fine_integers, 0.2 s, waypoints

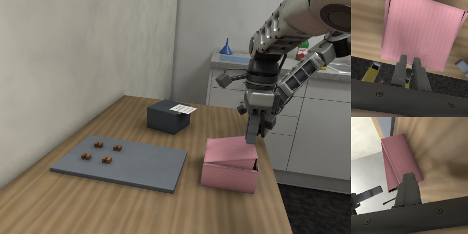R 463 -89 50, 20 88 -42, -9 -41 -91, 0. L 432 46 114, 0 0 -100, 30 -96 0, 12. Base. Camera 348 676 374, 38 -86 -35, -90 -43 7
46325,-8885,4985,-19962,2245,-1425,0,43242,4644,11442,31047,4705,-77,1200,0,0,0

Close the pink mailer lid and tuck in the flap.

46311,-8857,4998,-19964,2241,-1426,0,43580,3577,11042,31063,4653,-64,1500,-1,0,0
